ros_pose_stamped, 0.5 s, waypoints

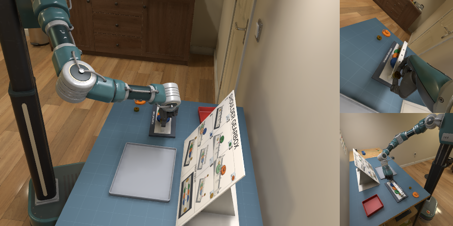R 433 -331 60, 0 0 -100, 37 93 0, 7, tips 17 30 106, 18 63 107, 6 43 68, -10 40 61, -21 40 54. Base. Camera 85 -1275 801, 30 77 -57, 94 -32 7
pose: {position: {x: 0.4335, y: -0.3311, z: 0.0601}, orientation: {x: -0.188, y: -0.982, z: 0.001, w: 0.002}}
gripper: {position: 0.0075}
thumb: {thumb_x: 0.0173, thumb_y: 0.0304, thumb_z: 0.1058}
index: {index_x: 0.0178, index_y: 0.0626, index_z: 0.1072}
middle: {middle_x: 0.0065, middle_y: 0.0432, middle_z: 0.0676}
ring: {ring_x: -0.0095, ring_y: 0.0403, ring_z: 0.0606}
little: {little_x: -0.0207, little_y: 0.0404, little_z: 0.0543}
base: {forward: 0.0000, left: 0.0000, turn_left: 0.000}

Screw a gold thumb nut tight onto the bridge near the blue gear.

pose: {position: {x: 0.4317, y: -0.3320, z: 0.0597}, orientation: {x: -0.538, y: -0.843, z: -0.002, w: 0.002}}
gripper: {position: 0.0000}
thumb: {thumb_x: 0.0185, thumb_y: 0.0420, thumb_z: 0.1006}
index: {index_x: 0.0199, index_y: 0.0483, index_z: 0.1011}
middle: {middle_x: 0.0064, middle_y: 0.0432, middle_z: 0.0636}
ring: {ring_x: -0.0095, ring_y: 0.0413, ring_z: 0.0566}
little: {little_x: -0.0209, little_y: 0.0407, little_z: 0.0516}
